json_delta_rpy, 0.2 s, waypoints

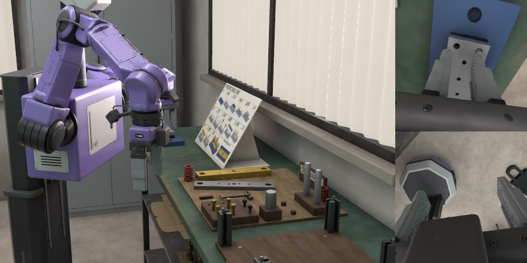R 416 -384 1022, 0 0 -100, 0 -100 0, 94. L 104 728 863, 4 4 -100, -83 -55 -6, 28. Base. Camera 794 -1401 1404, -24 94 -25, 97 25 0

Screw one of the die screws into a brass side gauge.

{"right": {"position": {"x": 0.1, "y": -0.1, "z": 0.0}}, "left": {"position": {"x": 50.5, "y": -62.7, "z": 0.8}, "rotation": {"roll": -0.4, "pitch": 0.2, "yaw": 1.0}, "grip": 0.28}}
